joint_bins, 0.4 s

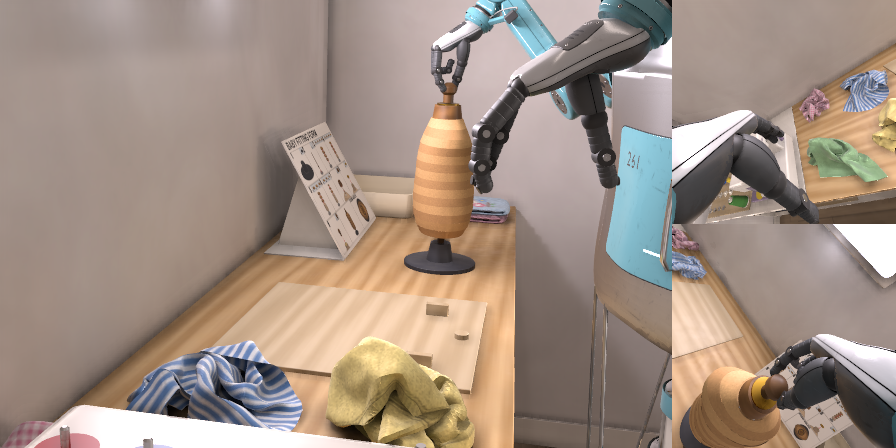R joints -33 69 96 78 79 -108 -32, 220 -696 1179, 0 0 -100, 100 -6 0, 4, tips 0 34 125, 30 62 125, 6 44 70. L joints 60 67 -20 131 73 -104 47, 409 319 1169, 0 0 -100, -100 0 0, 96, tips 15 12 123, 21 -106 124, 4 -106 125. Torso joints 346. Base. Camera 685 982 1289, -13 -96 -24, -99 13 2

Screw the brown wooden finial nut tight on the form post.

128 128 128 128 128 128 128 0 133 127 126 123 130 128 128 128 128 128 128 128 128 128 128 128 255 128 128 128 128 128 128 128 128 128 128 128 128 128
